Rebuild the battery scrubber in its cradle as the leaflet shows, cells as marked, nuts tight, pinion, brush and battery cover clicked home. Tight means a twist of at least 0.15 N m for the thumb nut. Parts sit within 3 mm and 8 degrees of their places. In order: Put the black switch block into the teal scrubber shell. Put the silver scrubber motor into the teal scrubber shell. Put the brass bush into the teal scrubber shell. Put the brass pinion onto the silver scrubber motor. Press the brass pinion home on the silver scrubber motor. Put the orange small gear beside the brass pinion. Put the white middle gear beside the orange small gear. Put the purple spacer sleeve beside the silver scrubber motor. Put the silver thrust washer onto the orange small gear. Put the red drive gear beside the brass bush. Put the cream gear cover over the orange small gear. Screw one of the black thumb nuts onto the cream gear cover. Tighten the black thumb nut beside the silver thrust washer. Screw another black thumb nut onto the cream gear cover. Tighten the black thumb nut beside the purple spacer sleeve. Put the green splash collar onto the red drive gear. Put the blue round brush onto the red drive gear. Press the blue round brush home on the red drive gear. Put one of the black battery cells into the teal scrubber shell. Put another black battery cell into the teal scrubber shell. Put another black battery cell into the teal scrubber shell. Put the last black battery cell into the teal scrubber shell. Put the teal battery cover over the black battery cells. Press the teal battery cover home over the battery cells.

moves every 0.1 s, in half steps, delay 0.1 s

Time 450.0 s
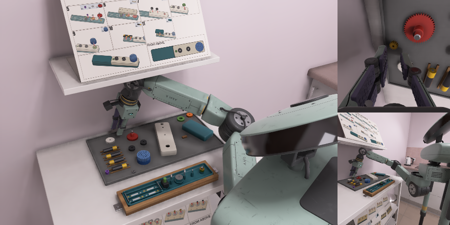C533 R457676487468594515540528413022e558648454

R511492509504508514500
R518488516504516520500
R512504516492514491500
R498524511477506456500
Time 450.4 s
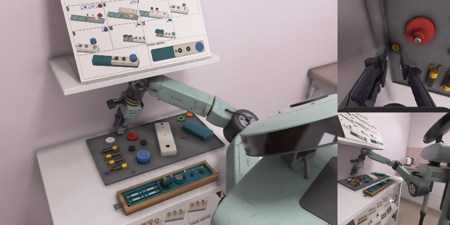C533 R459674489462591519533533411022e564650453

R486532504470500443500
R492526501472500447500
R498512493483500467500
R503504484
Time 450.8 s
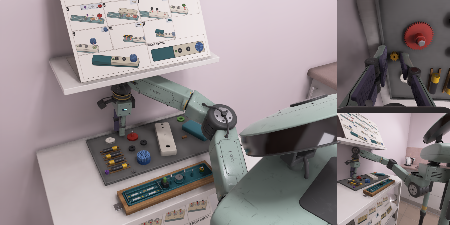C533 R458679491494600503537505407022e540644453

R510500477
R511500475501500498500
R505502488
R499502502
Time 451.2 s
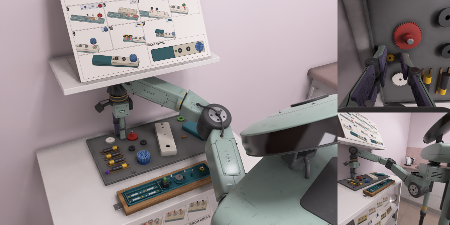C533 R460680487500600501537501407022e540644452

R498504506
R497504503
R499504502
hold
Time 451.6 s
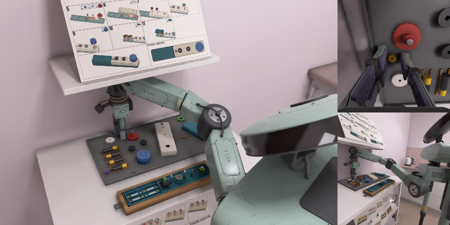C533 R459681487500600501537500407022e539644452

hold
hold
R500500500500500500486
hold
hold
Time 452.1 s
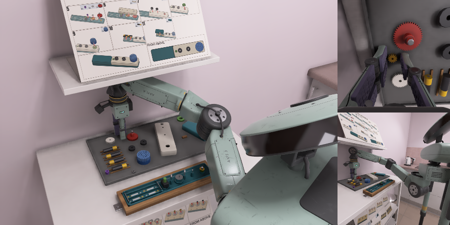C533 R459681487500600501537500407021e539644452

hold
R500500500500500500496
hold
hold
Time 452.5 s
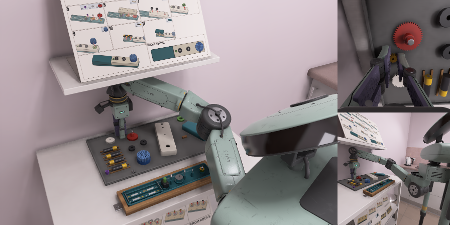C533 R459681487500600501537500407010e539644452

hold
R501494498503500508500
R504484498509500523500
R507478498515500534500
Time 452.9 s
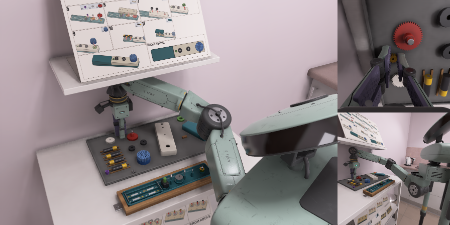C533 R459681487499600501537502407010e540644453

R507480498517500539500
R510484482517498539500
R518484455515496537500
R533482428517496533500
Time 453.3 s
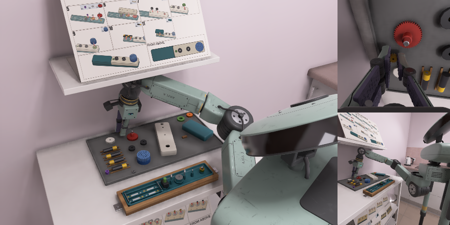C533 R461677486473596513535522409010e559646453

R549482416513496525500e609528475
R565480410507496514500
R577476405502496501500
R584476406496496486500
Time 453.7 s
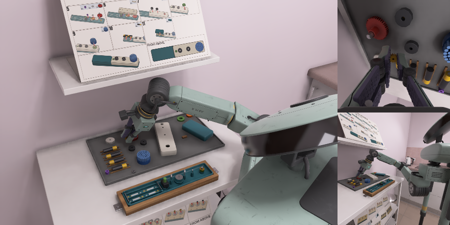C533 R470673469456587521531538413010e582651448

R590478406488498474500
R593480406483498467500
R594482407482496463500
R593484411483496461500
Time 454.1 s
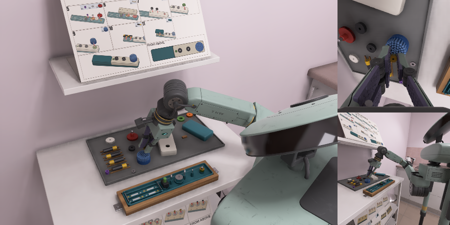C533 R488668450467593516537529412010e592645441

R589488416482496463500
R578492425482496466500
R565496437484498470500
R546504456488498477500
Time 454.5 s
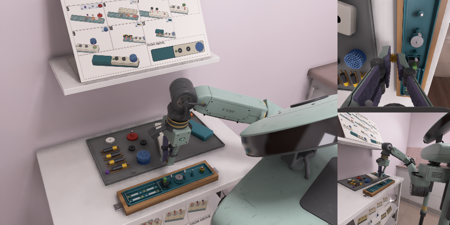C533 R506666433490599506544510411010e596639435

R523512480
R507514495
R500508500
R500502500498500499500
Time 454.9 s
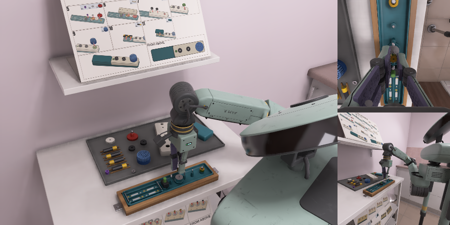C533 R512668427500600501545501411010e597638434

hold
hold
R500508500
R500516500
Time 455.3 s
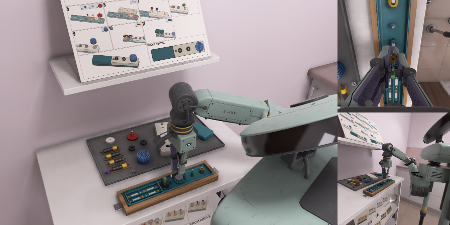C533 R512668427500600500545500411010e597638434

R500520500
R499516502
R500514500
R500510500
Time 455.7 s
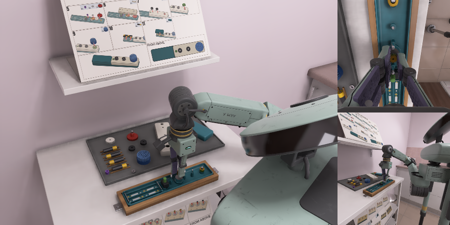C533 R512671427500600500545500411010e597639435

R502506501
hold
R499502502
hold
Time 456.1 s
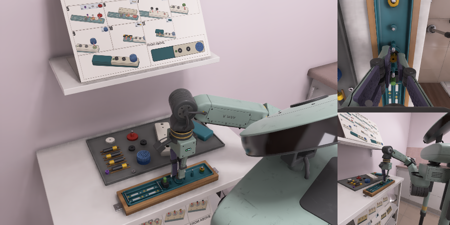C533 R512673428500600500545500411010e598640435

R498500499
R500500497
hold
R501502498
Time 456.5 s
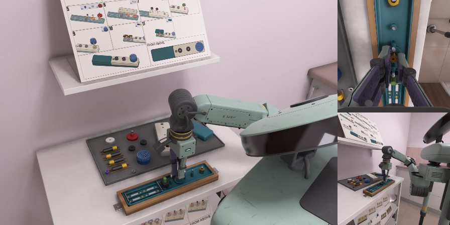C533 R512673427500600500545500411010e598640435

R502502501
R502504501
R499504502
R500506500
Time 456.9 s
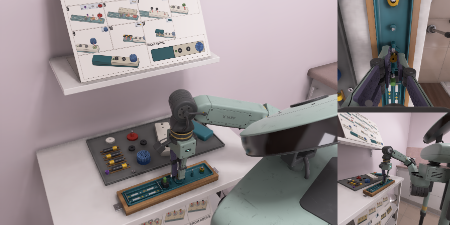C533 R512673427500600500545500411010e598640435

R500504500
hold
hold
R500502500500500500510
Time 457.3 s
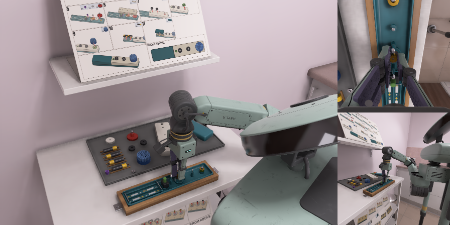C533 R512674427500600500545500411010e598641435

R500502500500500500507
hold
hold
R500494500
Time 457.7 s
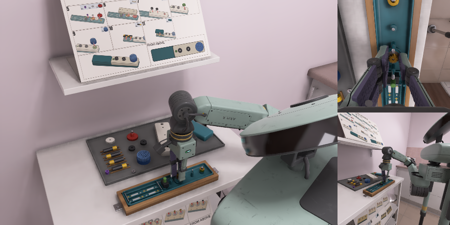C533 R512674427500600500545500411017e598641435

R500486500
R497482503
R495488509
R493496515
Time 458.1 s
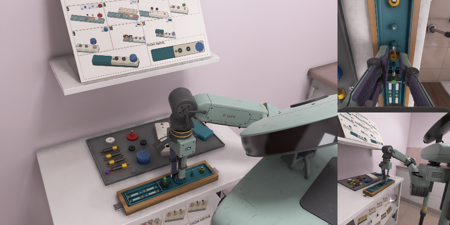C533 R512672428500600500545500411017e597640435

R493502518
R493504515
R496508507
R499508502
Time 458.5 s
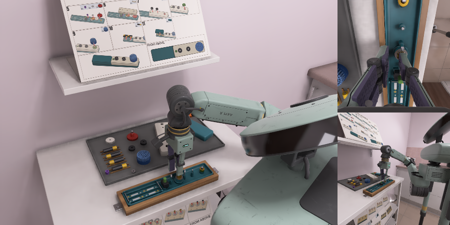C533 R510672431500600500545500411017e596640436

hold
hold
R500512500
R500520500
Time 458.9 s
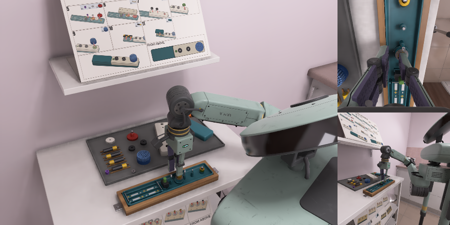C533 R510672431500600500545500411017e596640436

R500526500
R500532500
R499534502
R497536503
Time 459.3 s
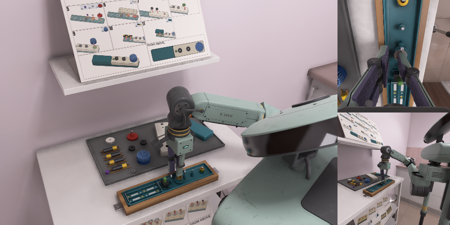C533 R511673430500600499545499411016e596641437

hold
R498534506
R497502503500500500500
hold
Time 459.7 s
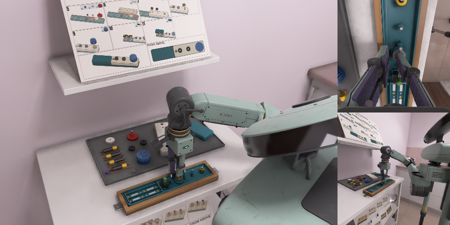C533 R511673430501600498545498411016e596641437

hold
hold
hold
R502500501504500501500
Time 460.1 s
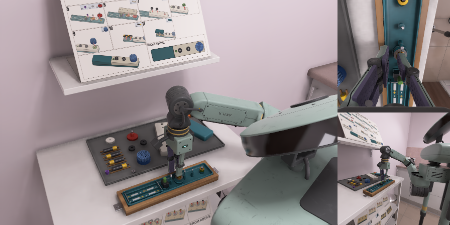C533 R510673430501600498545498411016e595641437

R503496503
R502500501504500501500
R499504502
R500506500
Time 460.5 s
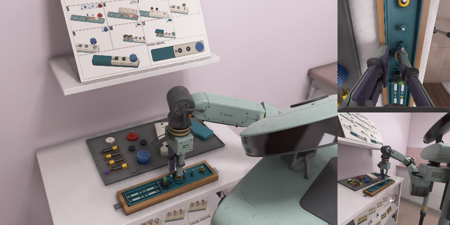C533 R511673431500600501545501411017e596640436

hold
hold
R500494500500500500517
R500484500
R500472500
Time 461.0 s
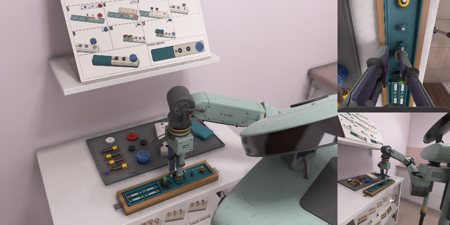C533 R511672431500600501545501411019e596640436

R500466506
R505472528505500504500
R508482555511498509500e518508492
R516494580518498513500e539504473
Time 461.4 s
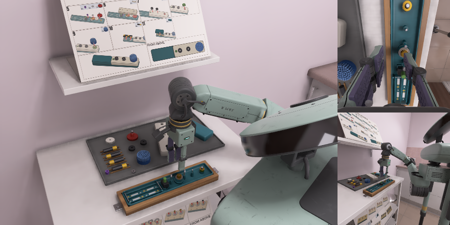C533 R511666435498600503545504411034e596639436

R520500596521498516500e546514471
R525506612524496518500e547538480
R524512622527496521500e549534471
R526514629530498521500e547534470
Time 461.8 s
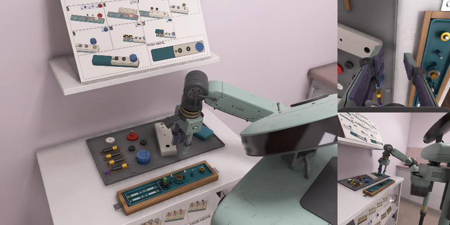C533 R515666455486598517546522414034e604643431

R529512634530498521500e540550482
R529512634528496519500e528562495
R527510634527498518500
R525506633522498514500
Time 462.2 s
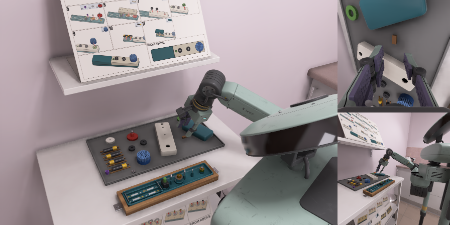C533 R521669482472590534543544421034e611652428

R523502629519498509500
R521502622513498503500
R516502612508500497500
R510508596499500489500
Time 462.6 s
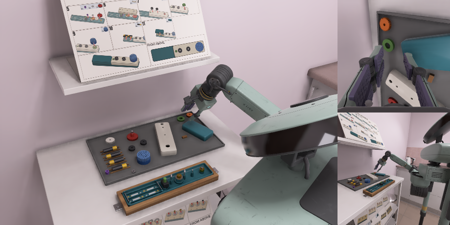C533 R525669508467584543542553427034e610659432

R504512578494500482500
R500508545496500486500
R498502517
hold
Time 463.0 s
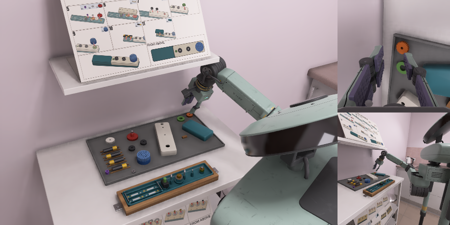C533 R526671521475588540547547425034e600655439

R498500499500500500500
hold
hold
R500520500497508503500
R500538500490516505500
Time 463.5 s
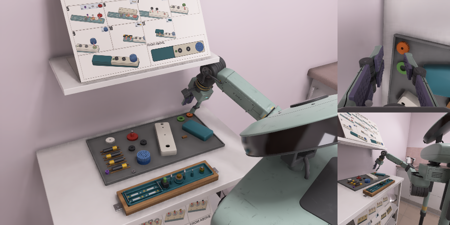C533 R526671521475588540547547425034e600655439

R499536504469514489500
R496520507450506472500
R491514508444500464500
R493516505451500468500
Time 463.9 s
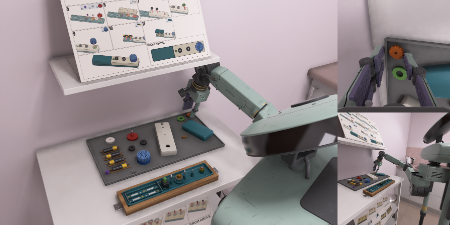C533 R526677522485596524543528414034e590652444

R500510494470500479500
R506504484e492488501
R514500478e527482487
R513500476500500500500e532488485
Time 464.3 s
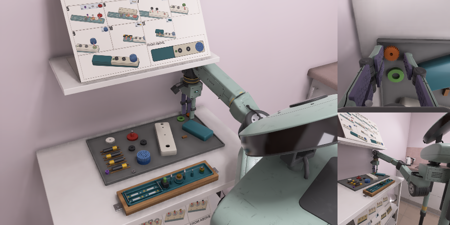C533 R526680521500600501545501411034e574647450

R505502488e514496493
R499504502
R498506506
R499508504
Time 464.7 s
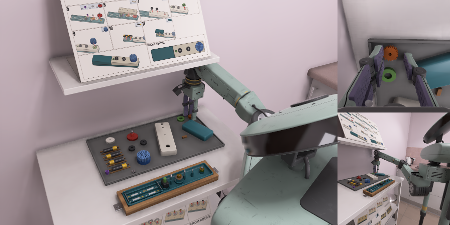C533 R527679519500600501545501411034e578646448

hold
hold
hold
hold
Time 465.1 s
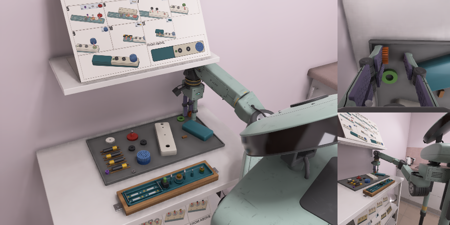C533 R527681519500600501545501411034e577646448

hold
R504498501498500530500
R507490501495500554500
R511470502496500544500
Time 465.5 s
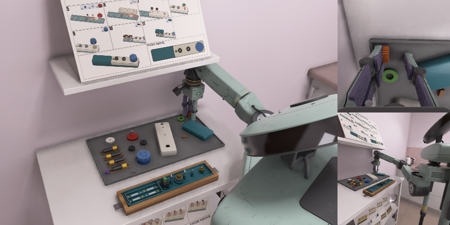C533 R527680519493600500546504411034e579647448

R503456500
R498460499
R500478500
hold
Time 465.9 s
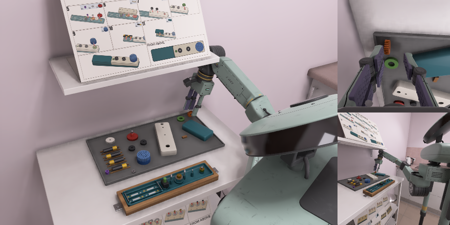C533 R528673519474596499544511411034e584649447

R500502500
hold
hold
hold
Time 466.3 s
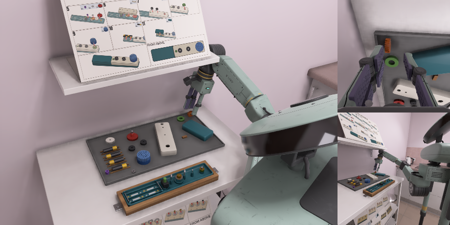C533 R528673519474596499544511411034e583649447

R502502501496526502496
R502502501492556501500
R503502503489576501500
R503502503489586504500
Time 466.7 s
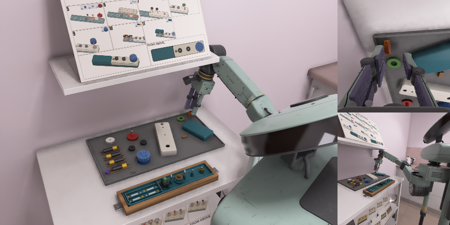C533 R529673520473596501527508404030e585648446

R505504504488596508500
R503502503487600512500
R502502504485600514500
R502502504484602518500
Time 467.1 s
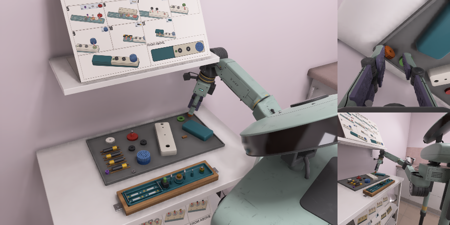C533 R529674520472596510463499407030e591647442

R503500503483600522500
R503498503483600525500
R503498503482602527500
R500498503482602530500
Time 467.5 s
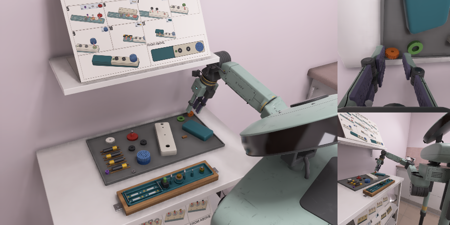C533 R530674521470593520413481455030e597645438

R500498503481600531500
R499498502481596534500
R499498502480596533500e516494485
R497498500479594530500e509496489
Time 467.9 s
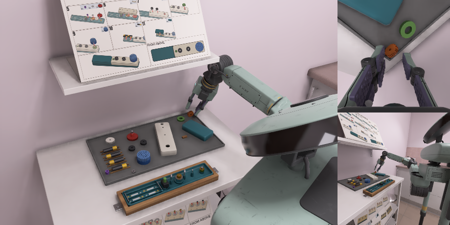C533 R529673522468590531412460525030e601642433

R496496502481592528500e505504497
R496496502484586528500e503500497
R497496500488576526500e504496495
R497496500490564523500e504508501
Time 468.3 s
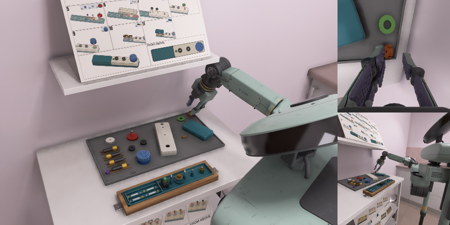C533 R529673522472588539455452576030e603642431

R496496499493540515500
R497500500
hold
hold
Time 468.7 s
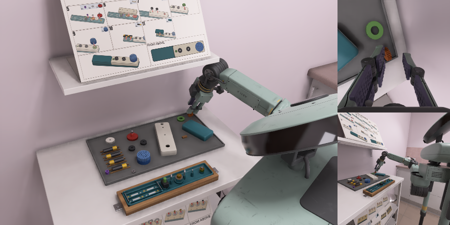C533 R528672522475587542486453587030e603642432

R503502500505476491504
R506502500509450481500
R507504501512428474500
R507504501516418472500
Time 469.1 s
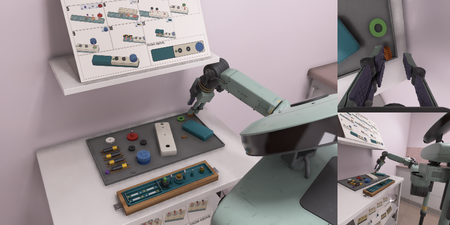C533 R529672522473587541469452582034e603643432

R506504500519412472500
R506502500519412472500
R503502500521408470500
R500500503522406469500
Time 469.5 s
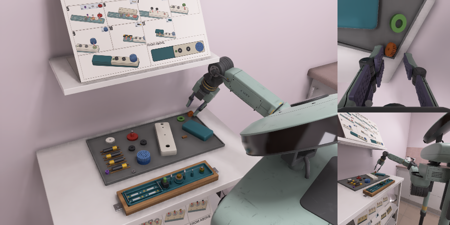C533 R530673522468589534420456541034e603648434

R499500502522404469500
R497498500520404467500
R498496499520402467500
R498496499521400470500
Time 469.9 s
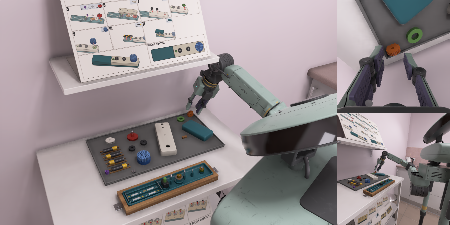C533 R530673522468591525407475474034e599650438

R498496499518398473500
R496496499517398475500
R496494499516398479500
R497494497513400482500
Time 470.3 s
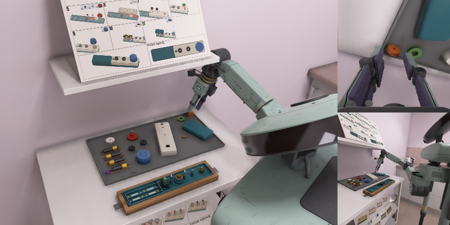C533 R530672522471595516445497416034e593650442

R497496497513402485500
R494498498512406486500
R494502498508416491500
R496506499504430493500
